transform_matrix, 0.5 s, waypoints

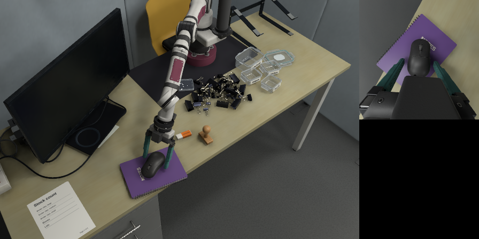R 525 404 38, 37 16 -91, 39 -92 0, 80. Camera 840 975 1037, -38 -52 -77, -80 60 0
matrix: 0.841 0.391 0.374 0.525 0.356 -0.920 0.161 0.404 0.407 -0.002 -0.913 0.038; gripper: 0.080

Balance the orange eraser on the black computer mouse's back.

matrix: 0.744 0.579 0.333 0.470 0.528 -0.815 0.239 0.378 0.410 -0.001 -0.912 0.095
